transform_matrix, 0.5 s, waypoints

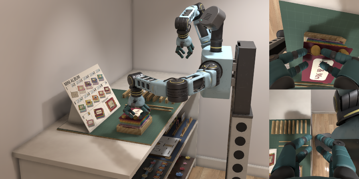R 223 -100 1178, -7 -47 -88, -99 15 0, 11, tips 19 -13 130, 19 14 131, -19 14 131, -19 -14 131. L 435 258 906, 0 -9 -100, 100 -1 0, 28, tips 19 22 109, 19 -22 110, -19 -22 109, -19 22 109. Base. Camera 57 2023 1669, 20 -93 -32, -98 -21 0
right matrix: -0.133 -0.988 -0.072 0.223 -0.868 0.152 -0.473 -0.100 0.479 0.000 -0.878 1.178; gripper: 0.011; thumb: 0.019 -0.013 0.130; index: 0.019 0.014 0.131; middle: -0.019 0.014 0.131; ring: -0.019 -0.014 0.131
left matrix: 0.010 1.000 -0.002 0.435 0.996 -0.010 -0.090 0.258 -0.090 -0.001 -0.996 0.906; gripper: 0.028; thumb: 0.019 0.022 0.109; index: 0.019 -0.022 0.110; middle: -0.019 -0.022 0.109; ring: -0.019 0.022 0.109
base: 0.000 0.000 0.000

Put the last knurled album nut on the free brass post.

right matrix: -0.133 -0.989 -0.071 0.223 -0.869 0.150 -0.472 -0.100 0.478 -0.001 -0.879 1.178; middle: -0.019 0.013 0.131; ring: -0.019 -0.013 0.131
left matrix: -0.927 0.365 0.089 0.453 0.364 0.931 -0.032 0.271 -0.094 0.003 -0.996 0.906; thumb: 0.019 0.021 0.109; index: 0.019 -0.023 0.110; middle: -0.019 -0.021 0.109; ring: -0.019 0.021 0.109
